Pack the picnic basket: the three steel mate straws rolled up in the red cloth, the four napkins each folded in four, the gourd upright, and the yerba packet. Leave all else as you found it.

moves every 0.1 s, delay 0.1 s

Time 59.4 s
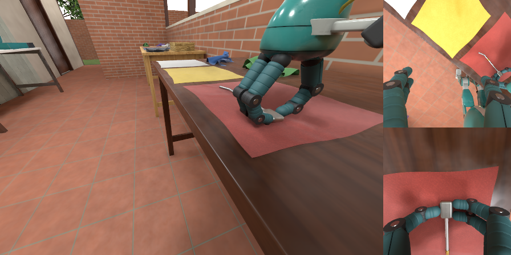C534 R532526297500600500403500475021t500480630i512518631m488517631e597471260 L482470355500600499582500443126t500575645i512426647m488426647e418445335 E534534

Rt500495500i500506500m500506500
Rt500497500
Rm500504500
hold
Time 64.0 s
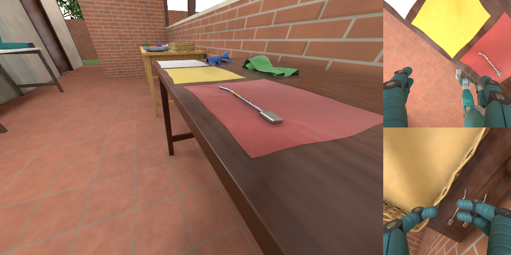C534 R654489213499600500558500581033t500475629i512524631m488524631e610432152 L482471355500600499582500443126t500575645i512426647m488426647e418445335 E534534

R539518475500515499500
R538519475500514499500
R539520475500514499500
R539521476499514499500
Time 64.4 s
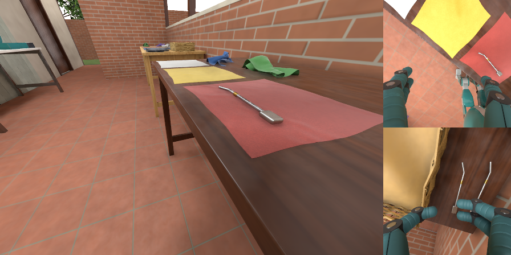C534 R672497201499600501575500566033t500475629i512524631m488524631e612433154 L482471355500600499582500443126t500575645i512426647m488426647e418445335 E534534

R537521477499513500500
R530517482500511500500
R521512487500508499500
R511505493
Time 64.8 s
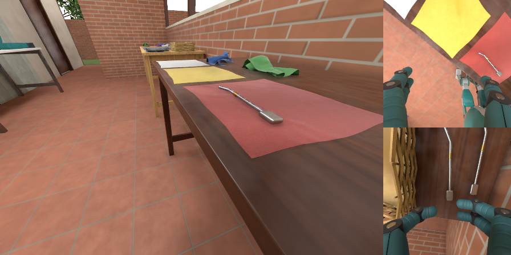C534 R686506192499600500586501551033t500475629i512524631m488524631e618439161 L482471355500600499582500443126t500575645i512426647m488426647e418445335 E534534

hold
R500500500
hold
hold
R500506502500501500500
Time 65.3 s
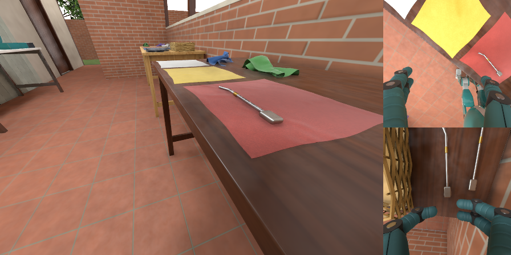C534 R688506191500600500587500550033t500475629i512524631m488524631e619440162 L482471355500600499582500443126t500575645i512426647m488426647e418445335 E534534

R499513503
R499520504500502500500
R500525504
R500528503
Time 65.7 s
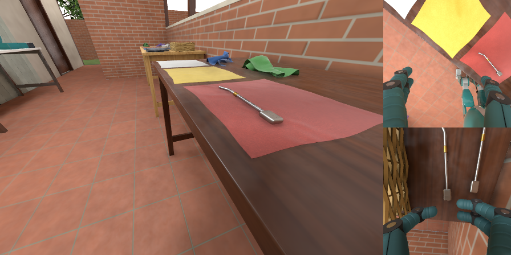C534 R688512192500600500588500548033t500475629i512524631m488524631e620441163 L482471355500600499582500443126t500575645i512426647m488426647e418445335 E534534

R500527501
R500522500
R499515499
R500507500
